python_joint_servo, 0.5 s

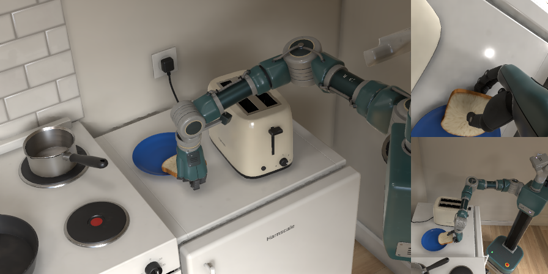R joints 95 43 -110 80 87 -74 -86, 610 -287 884, 40 -59 -70, -39 58 -71, 43, tips 15 17 124, 24 75 125, 6 75 125, -10 40 66, -21 39 59. Torso joints 670. Camera 163 1082 2050, 23 -77 -59, -97 -24 -6
arm.servo_j([1.651, 0.753, -1.922, 1.401, 1.525, -1.300, -1.501])
arm.gripper.move(0.043)
arm.move_thumb(0.015, 0.017, 0.124)
arm.move_index(0.024, 0.075, 0.125)
arm.move_middle(0.006, 0.075, 0.125)
arm.move_ring(-0.010, 0.040, 0.066)
arm.move_little(-0.021, 0.039, 0.059)
torso.move(0.670)

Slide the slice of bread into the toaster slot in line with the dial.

arm.servo_j([1.657, 0.745, -1.942, 1.334, 1.552, -1.282, -1.565])
arm.gripper.move(0.045)
arm.move_index(0.024, 0.077, 0.125)
arm.move_middle(0.007, 0.078, 0.126)
arm.move_ring(-0.010, 0.040, 0.067)
arm.move_little(-0.021, 0.039, 0.060)
